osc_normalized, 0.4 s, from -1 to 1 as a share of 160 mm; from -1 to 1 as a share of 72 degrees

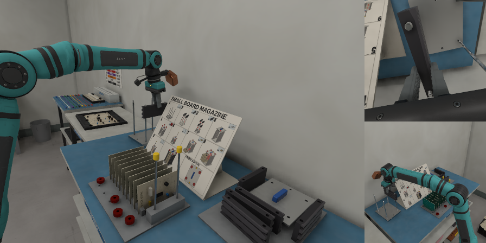R 818 48 203, 17 -2 -99, 12 99 0, 20. Base. Camera 120 -718 463, 72 61 -32, 66 -75 4

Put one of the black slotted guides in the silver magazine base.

[0.000, 0.000, -0.517, 0.000, 0.000, 0.000, 0.82, 0.000, 0.000, 0.000]
